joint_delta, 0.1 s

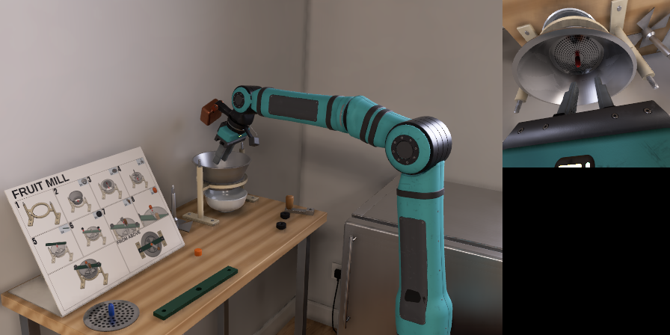R joints 37 2 90 7 61 -16, 652 -410 176, 43 -18 -88, 39 92 0, 31. Camera 319 1207 689, 14 -94 -31, -99 -15 1

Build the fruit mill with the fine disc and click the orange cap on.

R467454528515427508501
